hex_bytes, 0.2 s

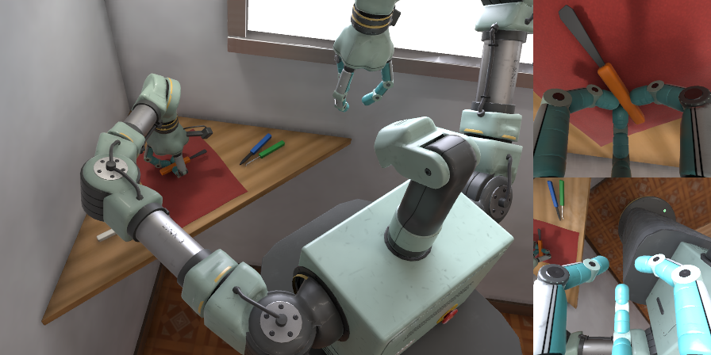R 177 615 661, 0 100 0, 39 0 -92, 35, tips 0 -26 146, 22 13 147, -22 13 147. L -187 981 783, 0 100 0, 59 0 -80, 11, tips 0 18 132, 9 -7 131, -8 -7 131. Base. Camera 1858, 3 79 61, 100 -4 0

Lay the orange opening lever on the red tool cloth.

800800800800800800BFD8008008008008008008008008008007FA86E800800800FFF800800800800800800800800800800800800
